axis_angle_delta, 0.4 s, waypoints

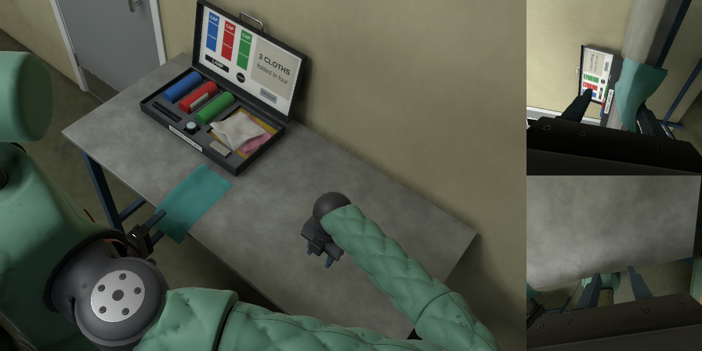R 548 -321 200, -1 1 -100, 0 -100 -1, 46. L 418 147 35, 100 5 0, 0 0 -100, 75. Base. Camera -34 -569 1317, 49 37 -79, 64 -77 3

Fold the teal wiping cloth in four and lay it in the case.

right position: -0.1 0.0 -0.1
left position: 0.0 0.0 -0.4; rotation: -0.04 1.00 -0.03 0.3; gripper: 6.6
base: 0.0 0.0 0.0
